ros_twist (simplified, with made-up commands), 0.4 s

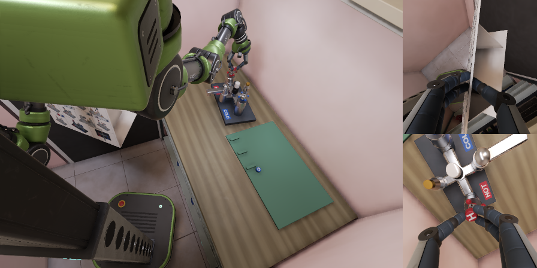R 707 -513 1039, -2 3 -100, 7 100 3, 13, tips 0 -15 145, 12 14 147, -12 16 147. L 406 223 1072, -4 29 -96, 94 -32 -13, 0, tips 0 7 144, 12 -6 146, -12 -7 146. Base. Camera -175 -321 1671, 56 -4 -82, 5 -100 8

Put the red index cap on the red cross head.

right_twist: {linear: {x: 0.002, y: 0.002, z: -0.001}, angular: {x: 0.00, y: 0.00, z: 0.00}}
right_gripper: {position: 0.000}
right_thumb: {thumb_x: 0.000, thumb_y: 0.000, thumb_z: 0.000}
right_index: {index_x: 0.000, index_y: 0.000, index_z: 0.000}
right_middle: {middle_x: 0.000, middle_y: 0.000, middle_z: 0.000}
left_twist: {linear: {x: 0.000, y: 0.000, z: 0.000}, angular: {x: 0.00, y: 0.00, z: 0.00}}
left_gripper: {position: 0.000}
left_thumb: {thumb_x: 0.000, thumb_y: 0.000, thumb_z: 0.000}
left_index: {index_x: 0.000, index_y: 0.000, index_z: 0.000}
left_middle: {middle_x: 0.000, middle_y: 0.000, middle_z: 0.000}
cmd_vel: {linear: {x: 0.000, y: 0.000}, angular: {z: 0.000}}
